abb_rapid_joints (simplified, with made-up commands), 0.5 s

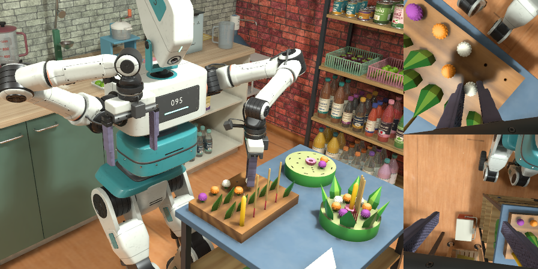R joints -12 124 49 116 -44 100 -131, 303 -277 1107, 0 0 -100, 0 100 0, 128. L joints 115 32 -110 112 -72 77 -56, 396 113 906, 0 0 -100, -76 65 0, 26. Torso joints 293. Base. Camera 1262 -897 1752, -66 60 -46, 66 75 3
T_ROB_R: MoveAbsJ [-11.9,124.2,48.7,116.1,-44.4,100.5,-130.9], v10, fine, tool0;
T_ROB_R: g_MoveTo 128.0;
T_ROB_L: MoveAbsJ [114.9,32.4,-109.6,112.5,-72.3,77.1,-56.5], v10, fine, tool0;
T_ROB_L: g_MoveTo 25.6;
Set_torso [292.7];
Set_base [0.0,0.0,0.0];

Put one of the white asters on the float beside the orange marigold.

T_ROB_R: MoveAbsJ [-11.9,124.2,48.6,116.3,-44.5,100.3,-130.8], v10, fine, tool0;
T_ROB_L: MoveAbsJ [121.0,42.0,-106.8,111.7,-67.2,86.2,-68.2], v200, fine, tool0;
T_ROB_L: g_MoveTo 25.0;
Set_torso [293.8];
